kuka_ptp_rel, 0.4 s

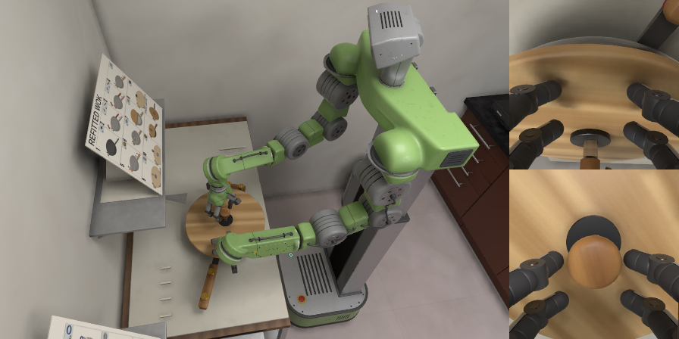R joints -22 0 73 32 49 -133 23, 519 -16 171, 0 0 -100, 66 75 0, 46, tips 19 -31 147, 18 31 147, -18 30 146, -18 -30 146. L joints 6 -16 74 40 74 -123 -136, 506 109 135, 1 -52 -86, 100 3 -1, 50, tips 18 33 146, 18 -33 147, -18 -33 147, -18 33 147. Torso joints 796. Base. Camera 539 723 1327, -12 -62 -78, -99 16 2

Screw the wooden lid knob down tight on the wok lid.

R: PTP_REL {A1 -1.23, A2 3.79, A3 -7.38, A4 5.67, A5 2.65, A6 -3.55, A7 -42.75}
L: GRIP(53.3)
